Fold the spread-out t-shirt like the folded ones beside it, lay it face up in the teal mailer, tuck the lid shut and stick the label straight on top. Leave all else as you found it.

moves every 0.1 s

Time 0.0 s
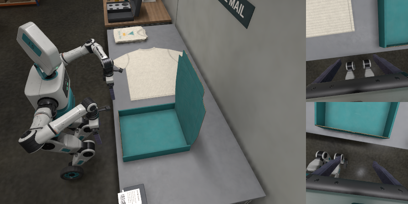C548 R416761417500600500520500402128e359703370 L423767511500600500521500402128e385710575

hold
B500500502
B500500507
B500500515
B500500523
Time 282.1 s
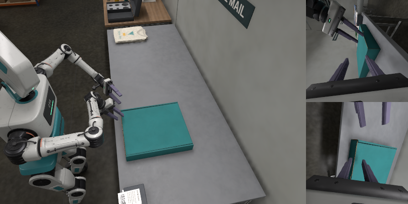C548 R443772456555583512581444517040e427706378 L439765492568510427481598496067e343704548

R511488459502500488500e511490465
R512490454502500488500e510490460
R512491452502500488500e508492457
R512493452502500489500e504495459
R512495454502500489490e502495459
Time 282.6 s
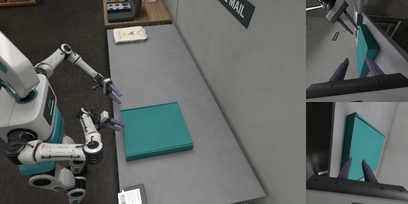C548 R449766431572567517566426515040e432702356 L439765492568510427481598496067e343704548

R510497456501500490500
R509498458501500491500
R509498460502501492500
R508499460502501492500
R507500459501500492500e490498463
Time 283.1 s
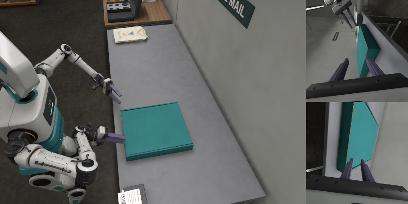C548 R454765407582554519553416512030e429702334 L439765492568510427481598496067e343704548

R507500459501500492500
R507499460502501492500e482506456
R507499459502501492500e473515450
R506499459502500492500e464516445
R505498459502500492500e459512448
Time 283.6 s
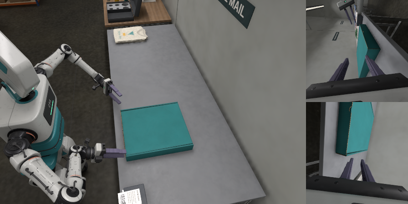C548 R457765385589540520539408508030e416706308 L439765492568510427481598496067e343704548

R503498460501500494500e455506452
R501499460500500496500e450502455 L500500500
R500499459500500497500e449495461
R498499458501500498500e449489468
R497499459501500498500e448487473
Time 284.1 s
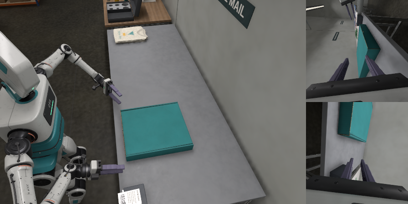C548 R457764362592534521533406507030e389705285 L439766492568510427481598496067e343704548

R496499460501500498500
R495500463500500498500
R495500468500500498500
R496500476
R497500483500500499500
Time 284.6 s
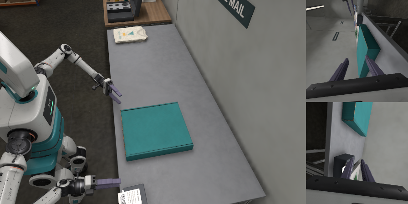C548 R454764345593531521530405507030e368697277 L439765492568510427481598496067e343704548

R499500492
R500500498
hold
hold
R498501495501500498500
R495502488501500496500
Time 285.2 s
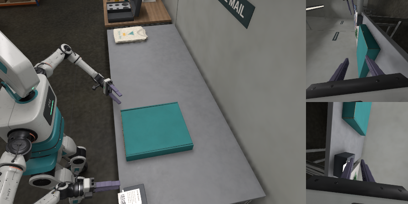C548 R454764342593529521528404507030e365696277 L439766492568510427481598496067e343704548

R493506481501501494500
R491508478502500492500
R491511478502500491500
R492512478502500490500
R494515480503500489500
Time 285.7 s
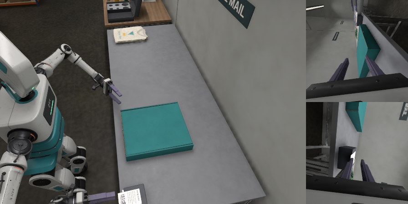C548 R449770330597512522512401503030e367697277 L439765492568510427481598496067e343704548

R495517482503500489500
R496514487502500491500e519522508
R497510492501501494500
R498506496
hold
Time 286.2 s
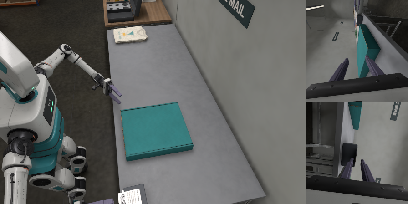C548 R447775325598500522500400500030e377707280 L439765492568510427481598496067e343704548

R501501499500500500500
hold
R500500500
hold
hold
R503500501500500500490
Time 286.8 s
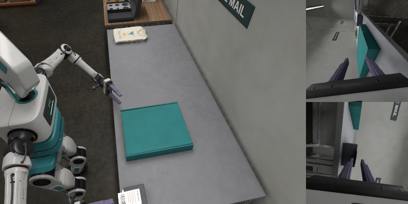C548 R448776325598500522500400500030e377707280 L439765492568510427481598496067e343704548

R507501502
R512502503
R516502503
R517502504500500500488
R516501504
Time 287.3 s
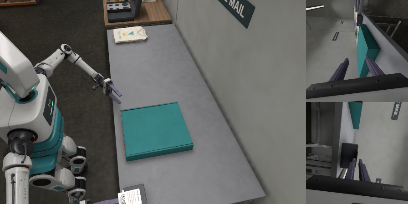C548 R454776326597499522499400500014e379709281 L439765492568510427481598496067e343704548

R513501503
R509500502
hold
R501500500
hold
hold
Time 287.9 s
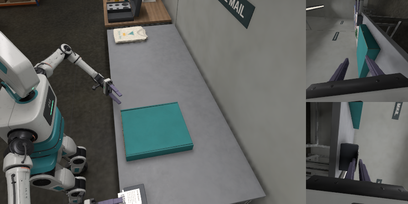C548 R459776327598499522499400500014e380709282 L439765492568510427481598496067e343704548

R500500500500501500495
hold
hold
R500500500500500500497
hold
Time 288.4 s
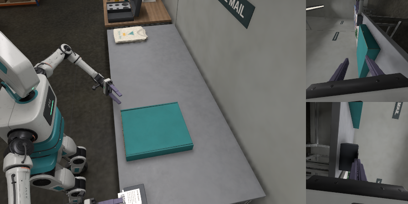C548 R459776327598499521499400500000e380710282 L439765492568510427481598496067e343704548

hold
hold
hold
hold
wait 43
R500499500499500501500
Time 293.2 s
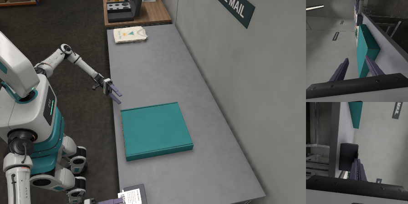C548 R459776327598499521499400500000e381710282 L439765492568510427481598496067e343704548

R500499500499500503500
R500497500499500503500
R500496500499500504500
R500496500499500505500
R500496500499500504500
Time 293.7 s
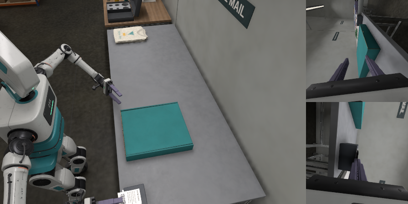C548 R459775327597507521507400502000e377705280 L439765492568510427481598496067e343704548

R500496500499500504500
R500496500499500504500
R500497500499500504500
R500498500
hold
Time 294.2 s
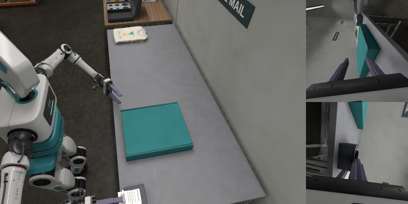C548 R459773327597513521513401503000e373701278 L439765492568510427481598496067e343704548

hold
hold
R499499500500499501500
R500499500499499503500
R500498500499500504500
